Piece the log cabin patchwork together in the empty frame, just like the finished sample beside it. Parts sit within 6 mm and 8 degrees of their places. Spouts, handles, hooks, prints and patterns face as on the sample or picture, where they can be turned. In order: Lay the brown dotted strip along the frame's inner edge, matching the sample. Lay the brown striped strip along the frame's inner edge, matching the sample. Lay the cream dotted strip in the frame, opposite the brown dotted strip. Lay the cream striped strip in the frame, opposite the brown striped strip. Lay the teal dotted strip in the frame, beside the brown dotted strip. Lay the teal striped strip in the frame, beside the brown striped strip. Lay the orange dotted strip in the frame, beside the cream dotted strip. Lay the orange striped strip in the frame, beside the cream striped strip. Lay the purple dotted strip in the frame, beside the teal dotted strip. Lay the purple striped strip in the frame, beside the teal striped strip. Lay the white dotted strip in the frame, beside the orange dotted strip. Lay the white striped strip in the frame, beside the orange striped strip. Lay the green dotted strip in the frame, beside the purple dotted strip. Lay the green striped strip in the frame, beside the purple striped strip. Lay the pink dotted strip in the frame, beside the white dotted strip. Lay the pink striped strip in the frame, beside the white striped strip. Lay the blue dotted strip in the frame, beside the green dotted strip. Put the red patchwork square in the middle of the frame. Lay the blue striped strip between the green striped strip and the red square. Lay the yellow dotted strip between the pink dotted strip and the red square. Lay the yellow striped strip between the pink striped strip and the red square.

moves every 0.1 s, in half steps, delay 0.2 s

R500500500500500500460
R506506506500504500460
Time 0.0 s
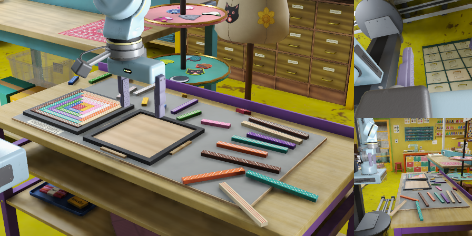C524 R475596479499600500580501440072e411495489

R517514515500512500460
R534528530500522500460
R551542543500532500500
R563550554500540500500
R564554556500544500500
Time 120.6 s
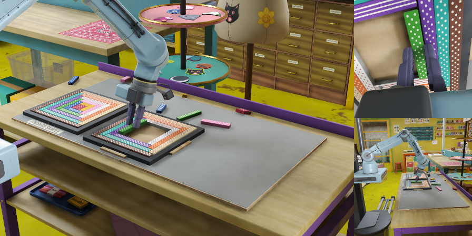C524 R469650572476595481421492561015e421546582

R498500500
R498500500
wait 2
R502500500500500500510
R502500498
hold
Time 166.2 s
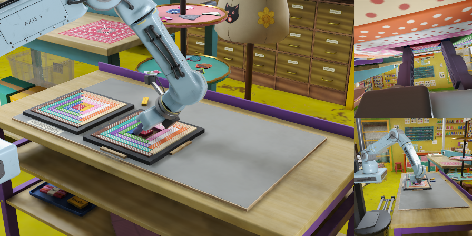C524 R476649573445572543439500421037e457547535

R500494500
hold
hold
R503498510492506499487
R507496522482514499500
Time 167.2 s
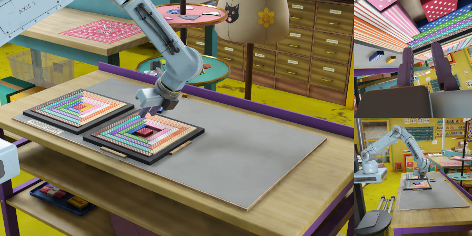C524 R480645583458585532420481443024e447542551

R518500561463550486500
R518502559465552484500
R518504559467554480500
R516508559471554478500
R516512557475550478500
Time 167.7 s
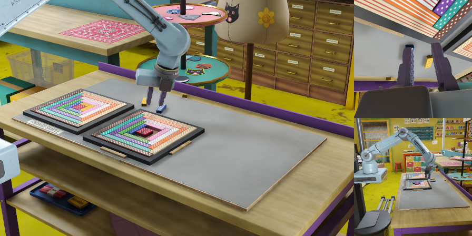C524 R485645600483598512402483495024e431547575

R513512543481538483500
R508508527489526487500
R503504512494514494500
hold
R502500498
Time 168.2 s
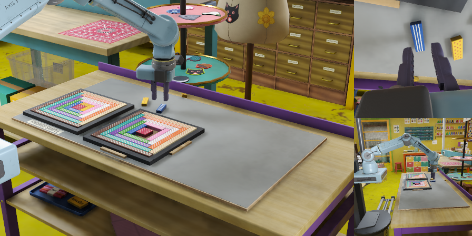C524 R488647610499600500404499528024e421556587

hold
hold
hold
R500508498
R500516498
R500524498500502500500
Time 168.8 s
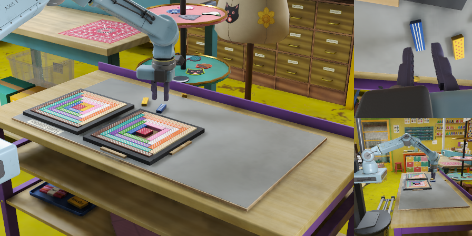C524 R488648610499600500404499528024e421557587

R500528498
R500522498
R500512500
R500506500
hold
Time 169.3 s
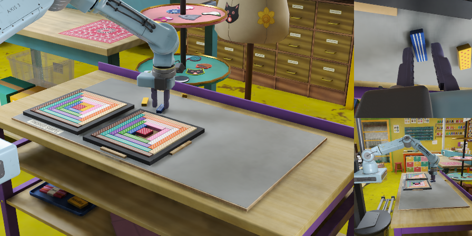C524 R488653610499600500404499529024e422560588

hold
hold
R500500500500500500476
hold
hold
hold
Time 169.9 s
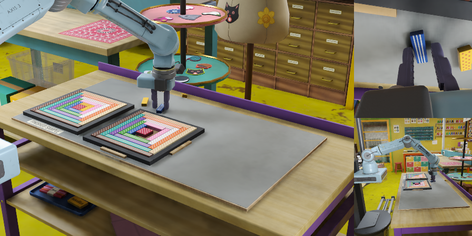C524 R488654610499600500404499529018e422560588

hold
hold
R500490500
R500476500
R499466492500494500500
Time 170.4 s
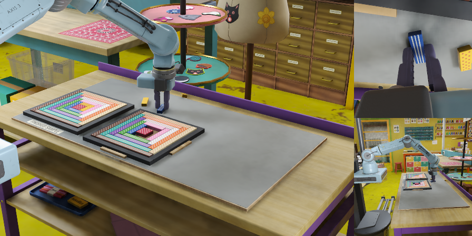C524 R488654610499600500404499529015e422560588

R495466482500486500500
R489468461500472500500
R482468435500454500500
R476474414500438500500
R472488404498430500500
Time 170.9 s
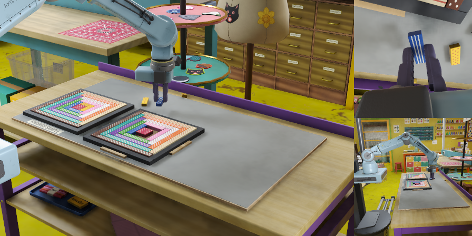C524 R486645603499600500401499512015e421547583

R471500400498426500500
R471504398500426502500
R472508402500430502500
R474518412498434500500
R479522430498448500500
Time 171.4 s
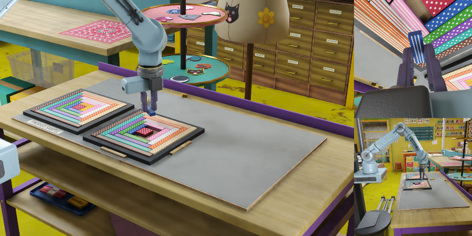C524 R479643576499600500415499448015e427529565

R487518451500464502500
R494512474500480502500
R497506492
hold
R500500500
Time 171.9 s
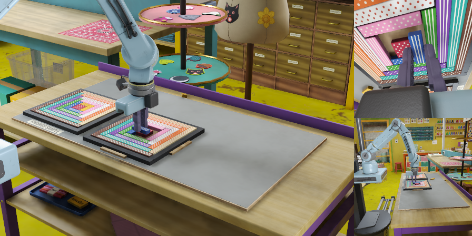C524 R475647562498600500439499421015e432527556

hold
R500504500
R500512500
R500516500
R500512500
R500508500
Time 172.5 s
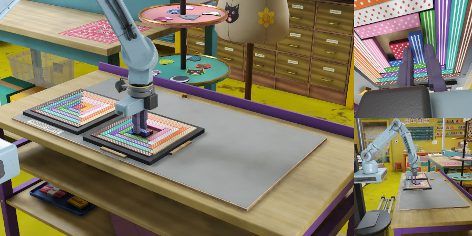C524 R474649562499600500439499421015e433528556

R498506498
R498504498498498500500
hold
R500500500500500500500
hold
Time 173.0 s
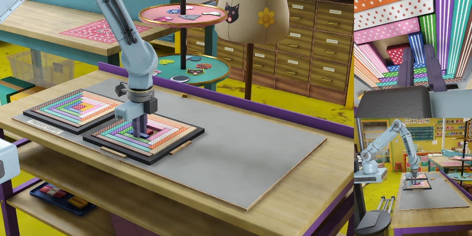C524 R474651562499600499440498420015e434529557

hold
R500500502500500500510
R502500502
hold
hold
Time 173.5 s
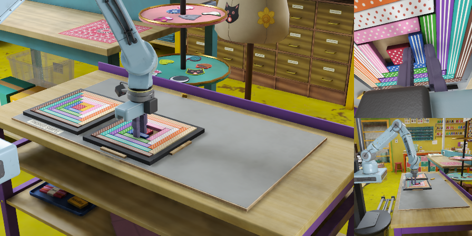C524 R474651562499600499439499420024e434529557

hold
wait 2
R500484500
R500472504
R499474516500508500500
R500486534500516500500
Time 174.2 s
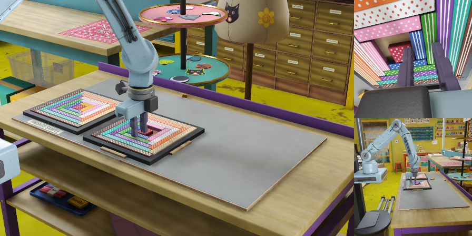C524 R474648563499600499439499420025e432527557

R502490562500528500500
R502490586500540500500
R501494600500546500500
R501498602500548498500
R501500606500548498500
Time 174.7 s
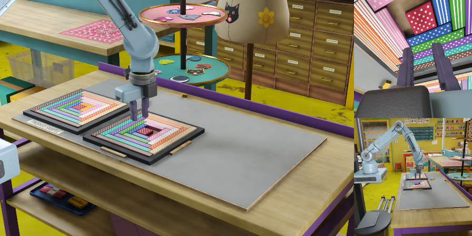C524 R475645581498600499419498442025e424531570

R501502604500548500500
R501502600502548500500
R501504598502546500500
R500506592500542500500
R501512582500538498500
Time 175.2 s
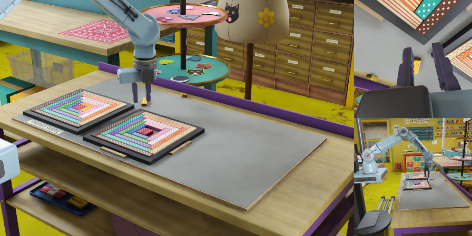C524 R475645609499600500401499484025e414546586

R502512560502528498500
R502508536502518500500
R501504516
R500502506
hold
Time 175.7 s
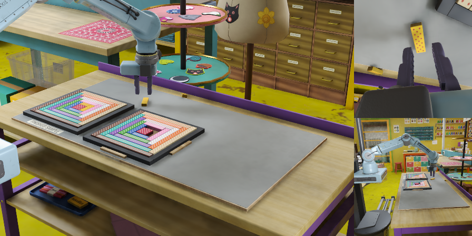C524 R475647624499600500400499508025e412556592

hold
R500508498
R502516498
R502524498
R502526498500502500500
R500520498
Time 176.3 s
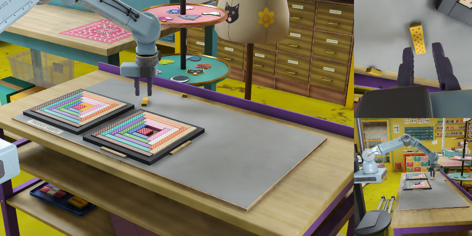C524 R475650623499600500400499507025e413558592

R500512500
hold
hold
hold
R500500500500500500475
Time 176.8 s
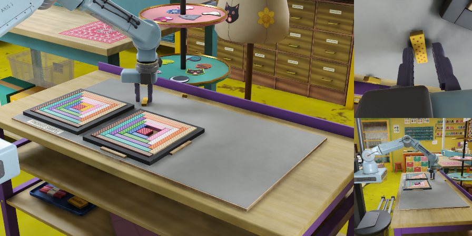C524 R475654623499600500400499508025e413560593

hold
hold
hold
hold
hold
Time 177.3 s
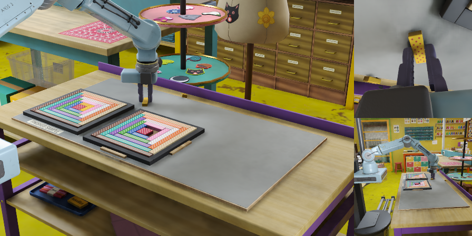C524 R475654623499600500400499508015e413560593

R500498500
R500484500
R500468498
R501464486500502500500
R504470472498508500500
